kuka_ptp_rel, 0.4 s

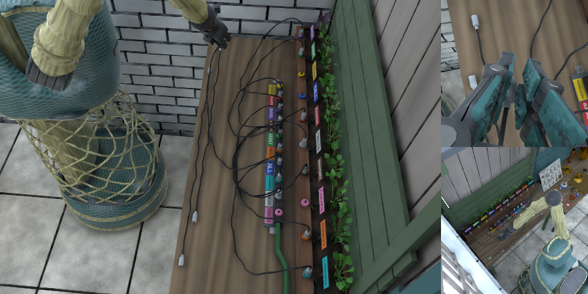R joints 150 8 33 130 162 0 -22, 585 87 210, 27 50 -83, 87 -49 -1, 13. Torso joints 597. Base. Camera 649 -1118 1246, -3 57 -82, 100 6 0

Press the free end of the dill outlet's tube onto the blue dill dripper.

PTP_REL {A1 4.05, A2 -4.87, A3 -0.67, A4 -8.07, A5 -10.82, A6 20.67, A7 34.24}
GRIP(0.0)
